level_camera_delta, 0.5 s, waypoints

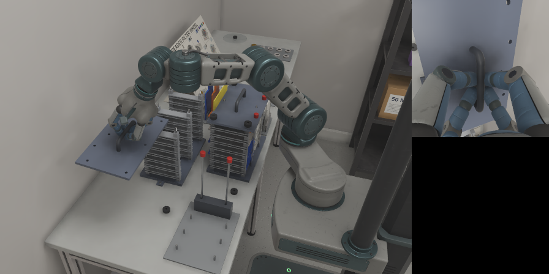R -221 652 864, -42 89 17, -39 -35 85, 14, tips 0 -16 156, 16 0 157, 0 16 157, -17 0 157. Base. Camera 951, 0 62 79, 100 -1 0

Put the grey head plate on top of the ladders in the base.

R590480677495499493486t500518490i473500482m500473483r528500482 B500500500
